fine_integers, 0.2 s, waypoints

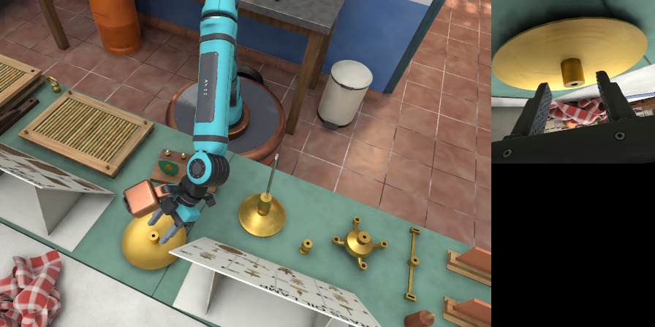R 800 113 41, 59 -39 -71, 55 84 0, 52. Camera 1095 395 890, -56 -14 -81, -34 94 8
80026,11256,4068,6764,22742,-2816,5248

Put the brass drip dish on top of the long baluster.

81132,10492,2397,6690,22697,-2783,5248
